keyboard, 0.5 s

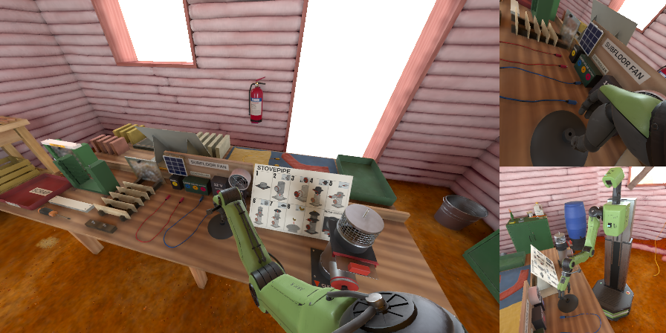R -136 637 502, -1 100 0, -47 0 88, 44, tips 15 17 124, 23 76 125, 6 77 125, -10 40 67. Base. Head -26 36. Camera 732, 0 59 81, 100 0 0

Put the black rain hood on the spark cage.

> d1 f10 w1 q1
